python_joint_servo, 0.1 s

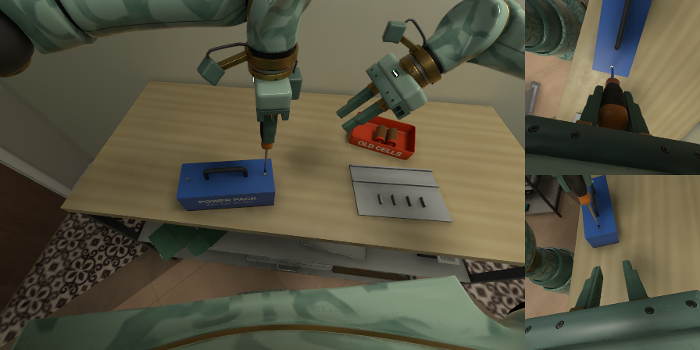R joints 93 67 -83 108 -81 79 -77, 455 -212 228, 0 66 -76, 100 0 0, 30. L joints 110 6 -92 92 -113 109 141, 423 -42 242, 1 0 -100, 100 -2 1, 29. Torso joints 322. Base. Camera 142 -6 524, 54 -5 -84, -9 -100 0
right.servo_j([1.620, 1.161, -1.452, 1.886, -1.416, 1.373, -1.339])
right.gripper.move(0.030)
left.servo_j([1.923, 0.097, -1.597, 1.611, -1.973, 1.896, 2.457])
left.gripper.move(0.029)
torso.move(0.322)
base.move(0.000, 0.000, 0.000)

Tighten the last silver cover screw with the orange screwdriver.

right.servo_j([1.620, 1.160, -1.452, 1.884, -1.416, 1.374, -1.341])
left.servo_j([1.898, 0.096, -1.605, 1.611, -1.985, 1.883, 2.499])
left.gripper.move(0.000)
